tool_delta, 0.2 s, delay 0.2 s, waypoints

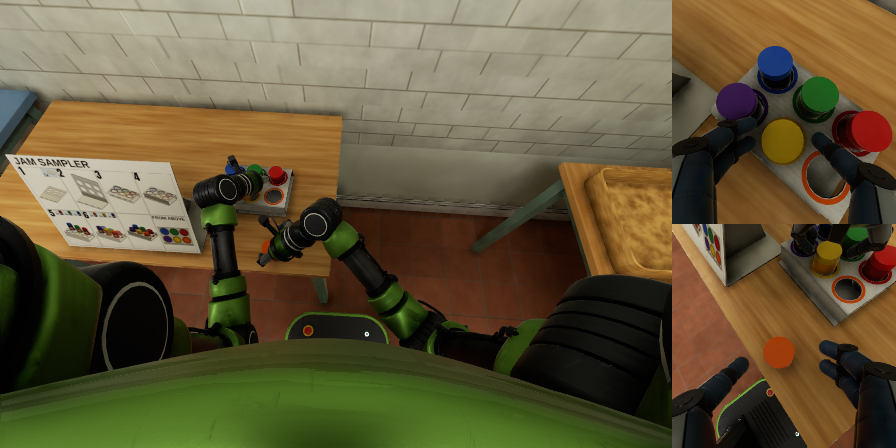R -169 699 257, -45 83 32, 58 0 81, 76, tips 0 -47 145, 12 46 147, -12 46 147. L -273 733 454, -28 85 45, 88 3 48, 59, tips 0 39 146, 12 -38 146, -12 -38 146. Base. Camera 821, 0 91 41, 100 0 0

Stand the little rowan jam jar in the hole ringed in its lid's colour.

R500501501499500501499t500500500i500499500m500499500 L546497487493501509509t500505500i500496500m500496500 B500500500
